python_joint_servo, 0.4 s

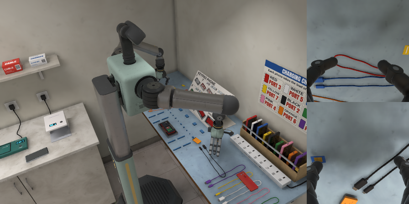R joints 86 42 -123 101 -61 -8 -77, 442 -273 886, -8 -7 -99, -71 -70 10, 118, tips 0 -69 146, 23 103 129, 0 67 147, -23 101 131. L joints 90 70 -121 89 -59 0 -71, 457 505 925, 0 1 -100, 100 -1 0, 63, tips 0 41 139, 23 -103 129, 0 -40 141, -23 -102 129. Torso joints 883. Base. Camera -286 -1140 2066, 29 75 -59, 90 -43 -10
right.servo_j([1.492, 0.735, -2.146, 1.762, -1.059, -0.142, -1.345])
right.gripper.move(0.118)
right.move_thumb(0.000, -0.069, 0.146)
right.move_index(0.023, 0.103, 0.129)
right.move_middle(0.000, 0.067, 0.147)
right.move_ring(-0.023, 0.101, 0.131)
left.servo_j([1.574, 1.215, -2.115, 1.557, -1.029, -0.002, -1.238])
left.gripper.move(0.063)
left.move_thumb(0.000, 0.041, 0.139)
left.move_index(0.023, -0.103, 0.129)
left.move_middle(0.000, -0.040, 0.141)
left.move_ring(-0.023, -0.102, 0.129)
torso.move(0.883)
base.move(0.000, 0.000, 0.000)

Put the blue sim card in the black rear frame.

right.servo_j([1.492, 0.701, -2.131, 1.729, -1.068, -0.122, -1.335])
right.gripper.move(0.091)
right.move_thumb(0.000, -0.056, 0.145)
right.move_index(0.023, 0.102, 0.129)
right.move_middle(0.000, 0.050, 0.147)
right.move_ring(-0.023, 0.103, 0.129)
left.gripper.move(0.064)
left.move_middle(0.000, -0.040, 0.142)
